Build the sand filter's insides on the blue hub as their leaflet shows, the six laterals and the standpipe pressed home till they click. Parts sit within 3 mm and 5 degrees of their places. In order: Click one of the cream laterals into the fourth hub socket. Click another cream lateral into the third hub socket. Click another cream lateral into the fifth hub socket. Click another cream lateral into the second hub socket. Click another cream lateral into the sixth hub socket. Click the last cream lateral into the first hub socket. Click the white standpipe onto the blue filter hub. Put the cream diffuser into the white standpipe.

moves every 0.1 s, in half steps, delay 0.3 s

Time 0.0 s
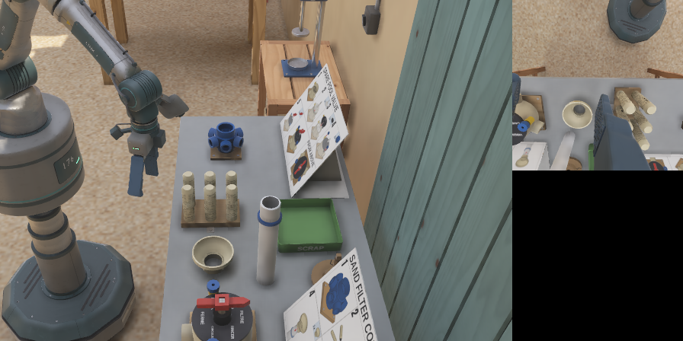C540 R436727512500600500523500597090e369615559

R498498502
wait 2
Re507494496
Re511488494
R498498502e514482491
Re514482491
Re516478491
Re518476488
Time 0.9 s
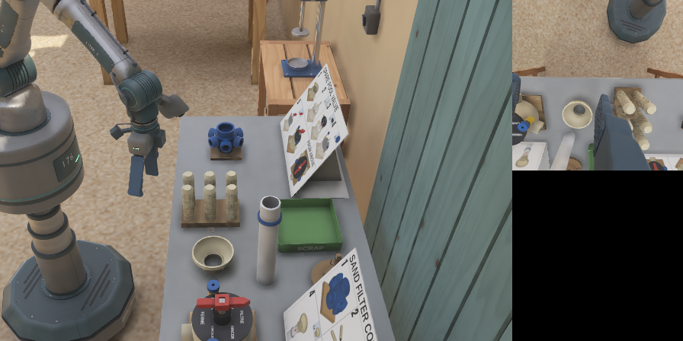C540 R436727512500600500523500597090e370613559

Re520474488
Re520474488
Re520474488
Re522476487
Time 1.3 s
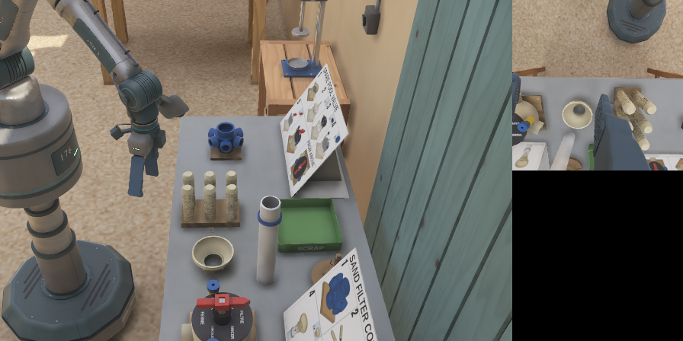C540 R437727512500600500523500597090e373607557

Re522476487
Re522476487
Re522476487
Re520478488
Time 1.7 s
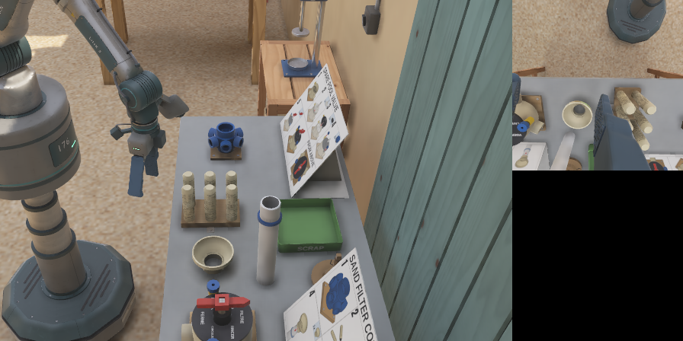C540 R437727512500600500523500597090e376602554

Re518482488
Re516486491
Re514488491
Re513490493
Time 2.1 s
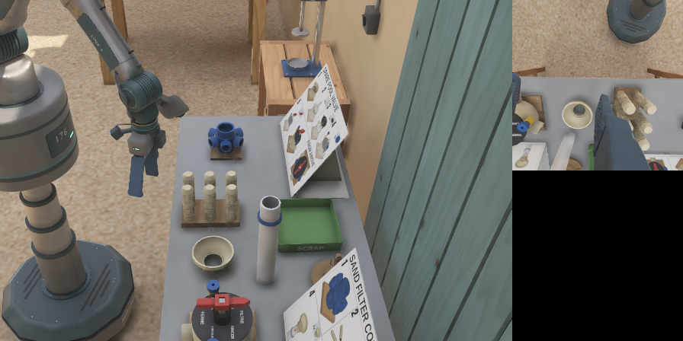C540 R436727512500600500523500597090e380597552

hold
R498494502e507496496
hold
R498494502
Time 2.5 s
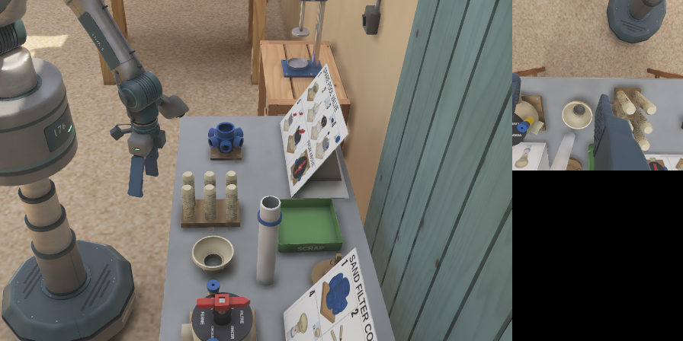C540 R436727512500600500523500597090e382594550

hold
hold
hold
R495508507497504495500
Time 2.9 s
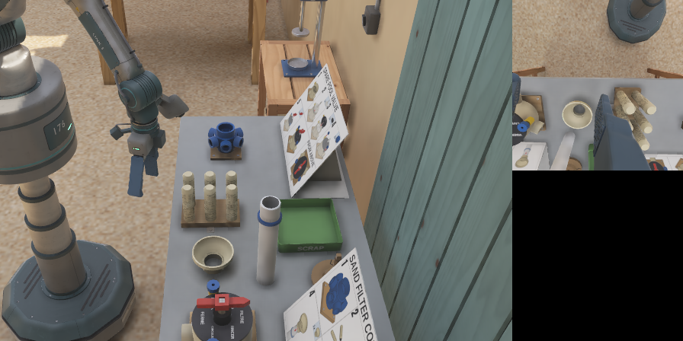C540 R436727512500600500523500597090e382594550

R490524510493510487500
R483544516490516480500
R477554519487520474500
R474562522484522471500
R472564524484522471500
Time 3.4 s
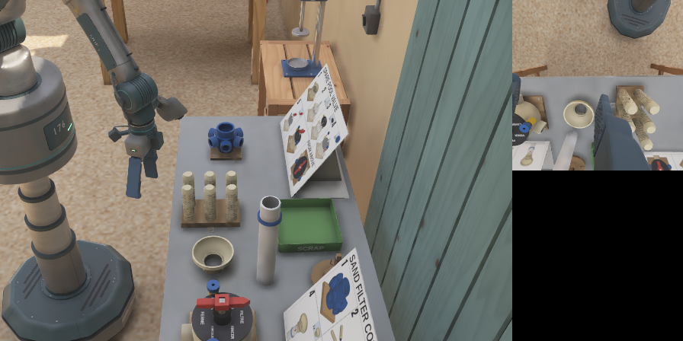C540 R435732513507600496529502596090e381593550

R468562525482524471500
R468560523482524471460
R466558521480524471460
R464556524480524471460
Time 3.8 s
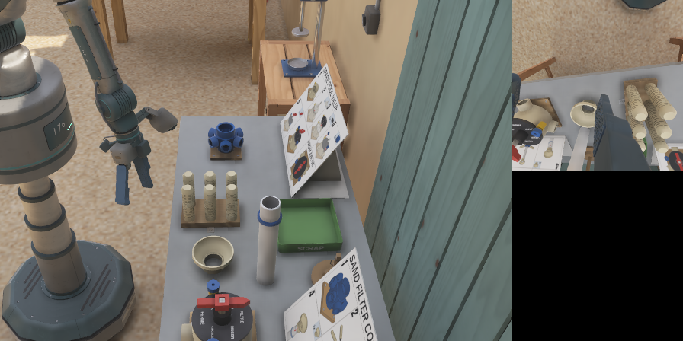C540 R430745517525595483544505590090e384596550

R462552522480524471467
R460550523478524472500
R457548521478524470500
R455548521478524470500
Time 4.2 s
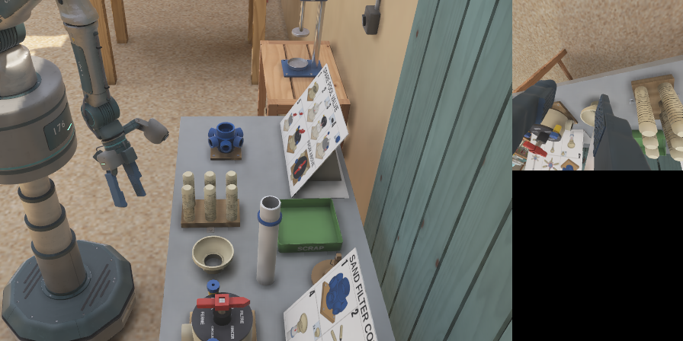C540 R423757522538586465560506580050e394607548

R451544520478522472500
R451540520478522472500
R457532517481516475500
R466524513484512481500
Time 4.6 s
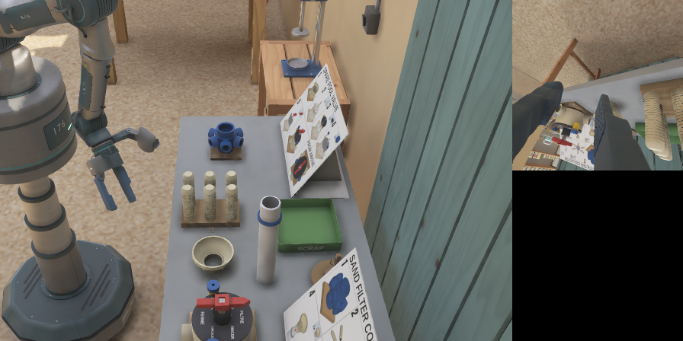C540 R414767526546571447573504568047e408630549

R479512506
hold
hold
R500498500500500498500
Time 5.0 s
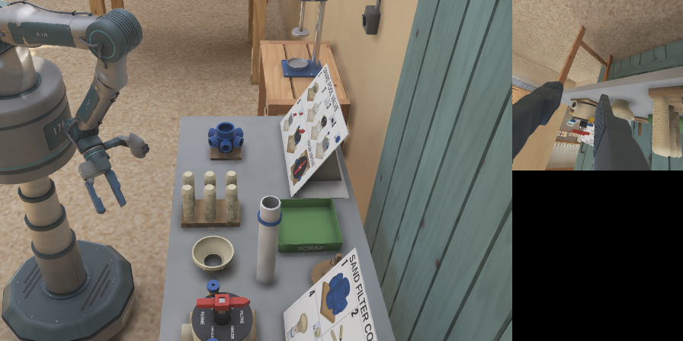C540 R407772528549559436579500561047e416651553

hold
hold
hold
hold
hold
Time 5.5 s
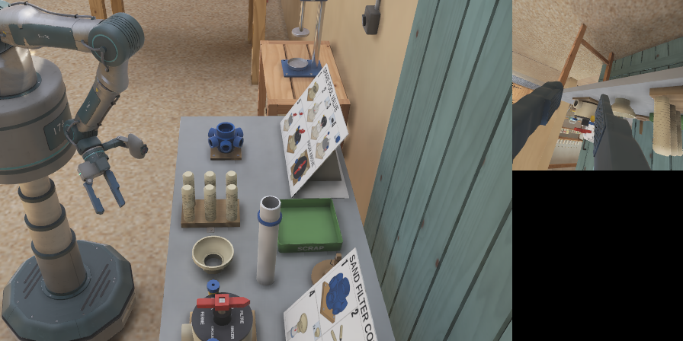C540 R407772528550558436579500561047e416651553

hold
R496496503
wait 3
B502503500
B506511500
R500498502 B513523500
B520535500
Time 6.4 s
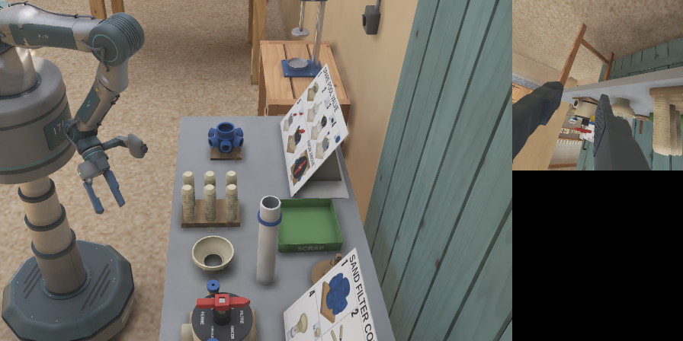C540 R407772528550558436579500561047e416651554

B526545500
B531553500
B533557500
B534558500
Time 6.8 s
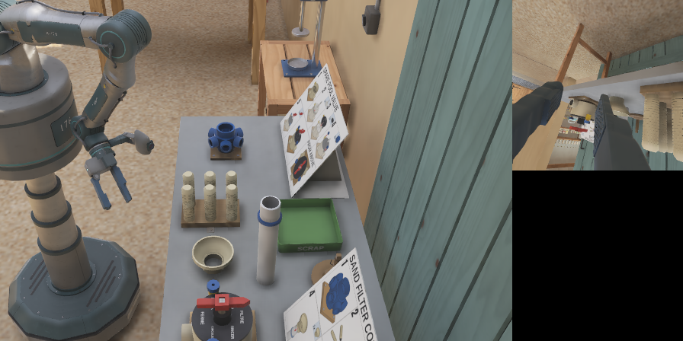C540 R415772537550558436579500561047e426651565

B532556500
B529551500
B525543500
B519533500
